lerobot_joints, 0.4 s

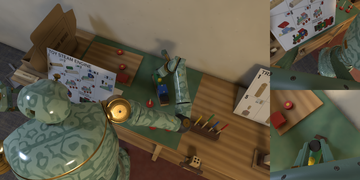R joints -39 48 68 111 -120 97 -66, 318 -569 110, 51 18 -84, 34 -94 0, 29. L joints 78 70 -57 134 -86 76 -56, 369 143 218, -5 -71 -70, -100 7 0, 84. Torso joints 241. Base. Camera -233 -185 1131, 42 -18 -89, -40 -91 -1
{"right_j1.pos": -38.8, "right_j2.pos": 48.2, "right_j3.pos": 68.1, "right_j4.pos": 111.4, "right_j5.pos": -120.4, "right_j6.pos": 96.9, "right_j7.pos": -66.1, "right_grip.pos": 26, "left_j1.pos": 78.0, "left_j2.pos": 69.5, "left_j3.pos": -57.0, "left_j4.pos": 134.0, "left_j5.pos": -85.8, "left_j6.pos": 76.0, "left_j7.pos": -56.3, "left_grip.pos": 76, "t1.pos": 241.2, "forward.pos": 0.0, "left.pos": 0.0, "turn_left.pos": 0.0}

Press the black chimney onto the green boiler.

{"right_j1.pos": -38.5, "right_j2.pos": 47.9, "right_j3.pos": 67.1, "right_j4.pos": 111.0, "right_j5.pos": -120.5, "right_j6.pos": 96.1, "right_j7.pos": -66.3, "right_grip.pos": 17, "left_j1.pos": 78.0, "left_j2.pos": 69.5, "left_j3.pos": -57.1, "left_j4.pos": 134.0, "left_j5.pos": -85.9, "left_j6.pos": 76.0, "left_j7.pos": -56.2, "left_grip.pos": 76, "t1.pos": 241.2, "forward.pos": 0.0, "left.pos": 0.0, "turn_left.pos": 0.0}
